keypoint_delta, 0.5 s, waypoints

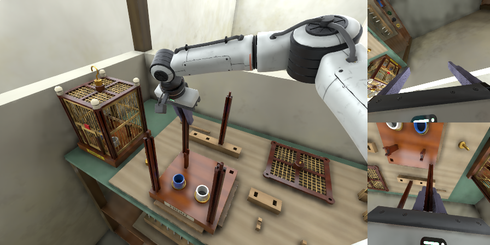R 12 374 515, 22 90 38, -86 0 51, 20. L -461 159 -3, -36 86 35, -70 0 -71, 128. Base. Head -25 37. Camera 589, 0 60 80, 100 0 0

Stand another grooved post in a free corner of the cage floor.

R501502502519500487481500509 L500500502500500499500500499 B500500500
